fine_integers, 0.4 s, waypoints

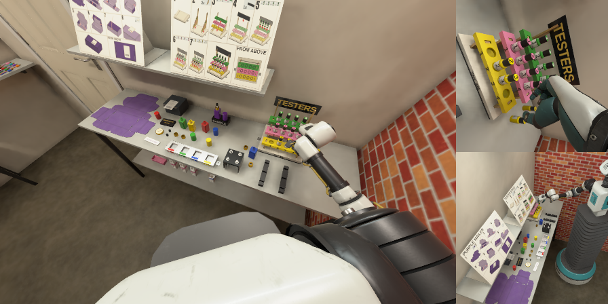R 411 -495 141, -5 -43 -90, 99 -15 1, 18, tips 16 24 124, 15 70 126, 7 43 74, -10 40 66, -22 39 59. Base. Head -14 55. Camera 60 -23 711, 55 -14 -82, -24 -97 0
41128,-49479,14100,21275,18225,-4713,1768,1556,2401,12449,1487,6993,12593,665,4344,7393,-964,4003,6568,-2179,3947,5870,0,0,0,-2450,9611

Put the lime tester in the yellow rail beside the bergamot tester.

39133,-58712,9643,25373,15811,-3324,1743,1541,2413,12448,1471,6966,12590,660,4393,7426,-965,3988,6515,-2166,3949,5889,6,1,1,-2447,9611
